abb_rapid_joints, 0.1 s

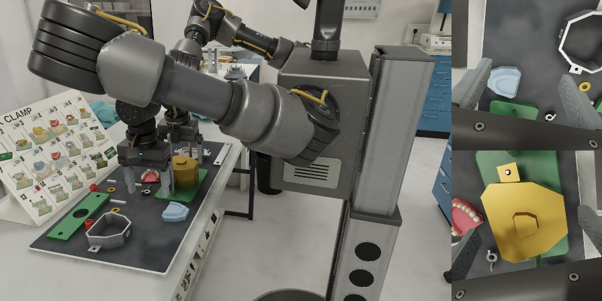R joints 116 -7 -113 104 -67 22 105, 431 -4 933, 1 -14 -99, -100 -6 0, 110. L joints 121 35 -115 132 -69 15 97, 411 237 964, 0 0 -100, 100 6 0, 76. Torso joints 678. Base. Camera 46 827 1386, 26 -87 -43, -96 -28 0
T_ROB_R: MoveAbsJ [116.0,-7.4,-112.8,103.6,-66.9,21.6,105.1], vmax, fine, tool0;
T_ROB_R: g_MoveTo 109.6;
T_ROB_L: MoveAbsJ [121.4,35.4,-115.2,132.0,-68.7,14.8,97.0], vmax, fine, tool0;
T_ROB_L: g_MoveTo 76.3;
Set_torso [678.4];
Set_base [0.0,0.0,0.0];

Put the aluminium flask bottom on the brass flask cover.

T_ROB_R: MoveAbsJ [119.9,-2.0,-110.5,109.0,-66.9,24.0,110.3], vmax, fine, tool0;
T_ROB_L: MoveAbsJ [121.4,35.2,-115.1,132.0,-68.7,14.9,97.2], vmax, fine, tool0;
